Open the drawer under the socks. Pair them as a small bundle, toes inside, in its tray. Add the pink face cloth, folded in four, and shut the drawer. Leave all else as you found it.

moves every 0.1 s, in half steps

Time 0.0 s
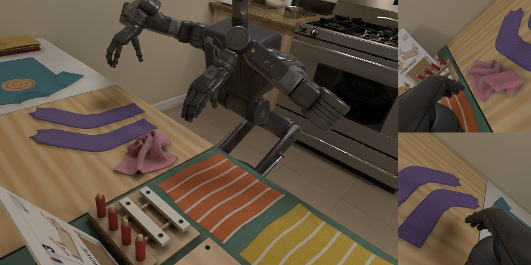C533 R441606533500600500424500435096t515488623i521606624m504606625r487607622l472604602e431583618 L510608452500600500576500565096t515512623i521394624m504394625r487393622l472396602e594591436

R502498502 L502498502
B497501501
B487502502
B474504503
B462506505
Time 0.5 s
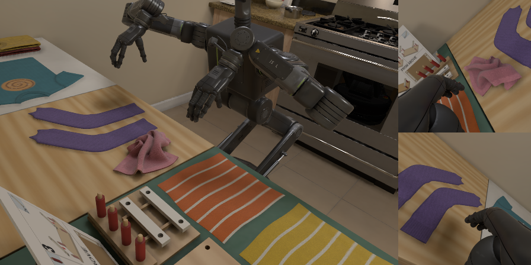C533 R447606535501600500425501434096t515488623i521606624m504606625r487607622l472604602e435583620 L516609456501600500575499566096t515512623i521394624m504394625r487393622l472396602e599591439

B451509507
B443510509
B438511509
B435511510
B435511509
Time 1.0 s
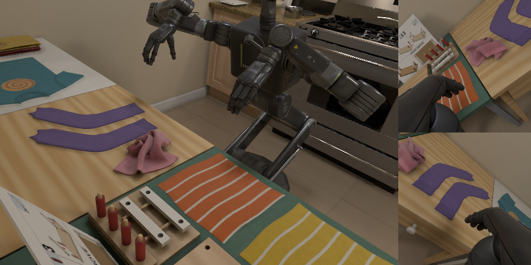C533 R476606548500600500427500432096t515488623i521606624m504606625r487607622l472604602e459583632 L548608471500600500573500568096t515512623i521394624m504394625r487393622l472396602e629591455

B439510509
B444509508
B451508508
B461507506
L498498500 B473505504
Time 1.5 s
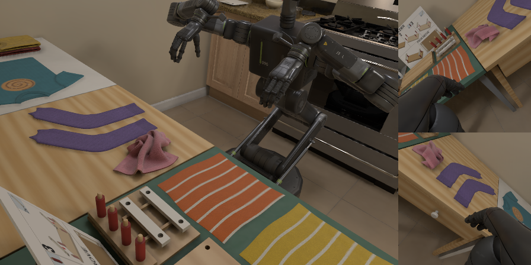C533 R499606560500600500429500430096t515488623i521606624m504606625r487607622l472604602e482583643 L573608484500600500571500570096t515512623i521394624m504394625r487393622l472396602e656591472

R496500498 B486502502
hold
hold
hold
hold
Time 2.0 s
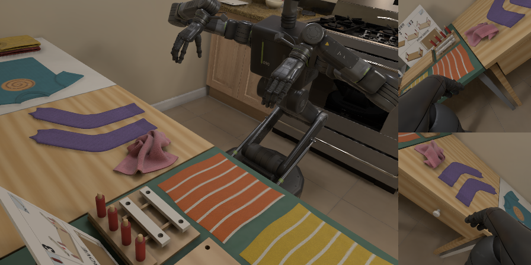C533 R500606560500600500429500430096t515488623i521606624m504606625r487607622l472604602e484583645 L574609485500600500571499570096t515512623i521394624m504394625r487393622l472396602e659591474

hold
hold
hold
hold
R498504500498506498500t500503501i500497501m500497500r500497500l500498501 L498498504t500497501i500503501m500503500r500503500l500502501
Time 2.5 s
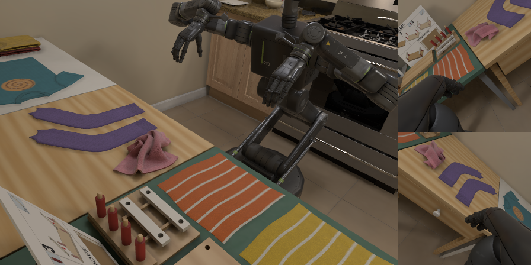C533 R500606560500600500429500430096t515488623i521606624m504606625r487607622l472604602e484583645 L575608485500600500571500570096t515512623i521394624m504394625r487393622l472396602e659591474

R494512498496512494500t500508501i500492501m500491500r500491500l500494503 L494500508t500492501i500508501m500509500r500509500l500506503
R488524494492522488500t500512501i500489501m500488500r500488500l500492504 L489502514t500488501i500511501m500512500r500512500l500508504
R482532489489528484500t500512500i500488500m500488500r500488500 L483504515t500489500i500512500m500512500r500512500
R480538487487534481500t500511500i500489500m500488500r500488500l500496502 L481504517500498500500t500489500i500511500m500512500r500512500l500504502
R481540485487534481500t500512500i500489500m500488500r500488500l501493503 L479504517t500488500i500511500m500512500r500512500l501507503
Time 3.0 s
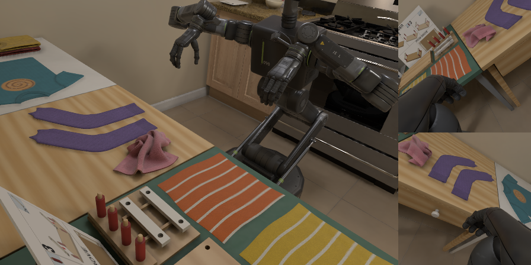C533 R497613558511599492416505446070t515504624i521589626m504589625r488589622l472596607e484587645 L571609488500600500571500571070t515496624i521411625m504411625r488410622l472404607e655591473

R480540487487536480500t500513500i500488500m500488500r500488500l501488503 L481504517t500486500i500512500m500512500r500512500l501512503
R480540487487536480500t500505500i500499500m500499500r500495500 L481506517t500488500i500511500m500512500r500512500l501516502
R480540487487536481500t501516499i500493500m500497500r500496500l500491501 L481506517t500490500i500510500m500510500r500510500l500513501
R480542487487534481500t500502500i500497500m500496500r500498500l500498500 L479506519500498500500t500493500i500504500m500502500r500505500
R482542487487534481500t500506500i500495500m500496500l500497500 L479504517t500501500i500502500m500501500l499500500
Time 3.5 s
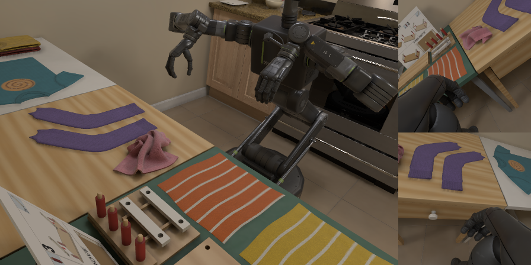C533 R493623553522595476406515471046t515519624i521579626m504580625r488580622l473583610e484593646 L566611492500600500570500571041t515481624i521425626m504424625r488425622l473422610e648592473

R482542487487536480500t501517496i500488498m500491498 L479504519t500498500i500502500m500502500r500501500l500502500
R482540487487536481500t500497500i500500499m500499500r500499500 L481504517t500491498i500507499m500505499
R483540485487536481500i500502500 L481506517t500499500i500502500m500502500l500501500
R482540487487534481500 L481506517t500494499i500503499m500502499l500501500
R483542485487536480500 L481506517500498500500t500504501i500497501m500499501
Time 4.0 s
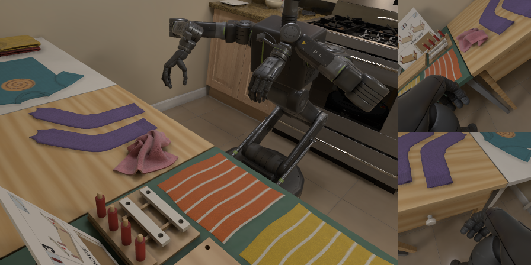C533 R488633549528587459404529497047t515516624i521578625m504578625r488579622l473581610e484599646 L561613496500600500570500572033t515477624i521429625m504427625r488426622l472423610e641592473

R482542487487536480500 L481504517i500498500
R482542487487536481500 L481504517
R484540487487534481500 L481504517e476490503
R484540487487534481500 L481506517e478484503
R485540485487536480500e502518496 L481504517500498500500e478482503
